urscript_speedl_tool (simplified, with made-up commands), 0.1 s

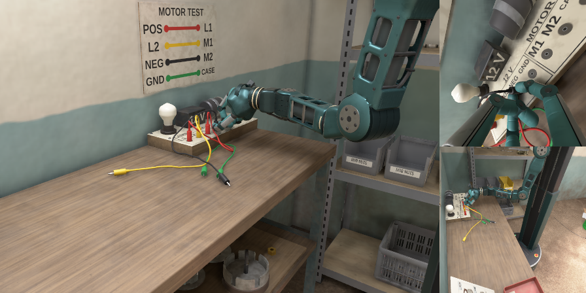R -6 300 1035, -63 63 45, 51 77 -37, 21, tips 0 30 106, 12 7 149, -11 7 149. Base. Camera 359, 0 34 94, 100 -1 0

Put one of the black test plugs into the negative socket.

speedl(in_tool([0.000, 0.000, 0.000, 0.00, 0.00, 0.00]), a=5)
rq_move(244)
set_thumb([0.000, 0.000, 0.000])
set_index([0.083, 0.049, 0.046])
set_middle([-0.078, 0.054, 0.039])
set_base([0.000, 0.000, 0.00])
